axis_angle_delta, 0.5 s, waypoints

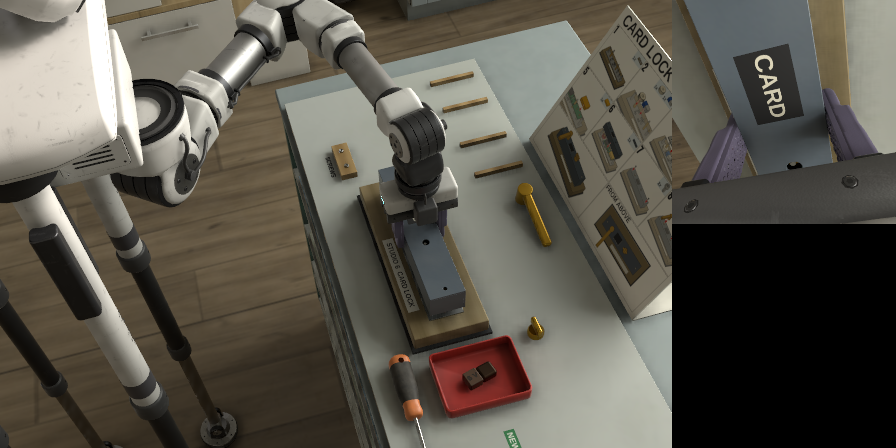R 609 -85 937, 0 1 -100, 100 0 0, 56. Base. Camera 374 -911 2013, 8 64 -77, 97 -24 -10

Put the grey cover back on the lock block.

position: 0.0 0.0 -1.2; rotation: 0.45 -0.64 -0.62 0.7; gripper: 4.6
base: -0.1 0.0 0.0
